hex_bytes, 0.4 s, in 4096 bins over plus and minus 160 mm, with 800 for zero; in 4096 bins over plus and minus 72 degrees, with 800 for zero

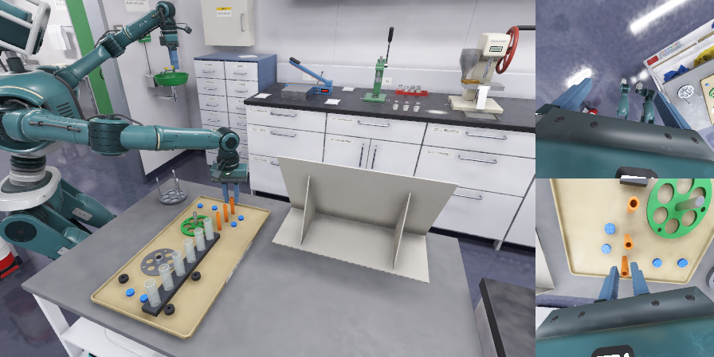R -127 528 810, 0 100 0, -100 0 4, 22. L -415 188 1381, 0 100 0, 38 0 -92, 110. Base. Camera 592, -1 49 87, 100 2 0

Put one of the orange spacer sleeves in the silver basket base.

807803845800800800CD3800800800800800800000800800800
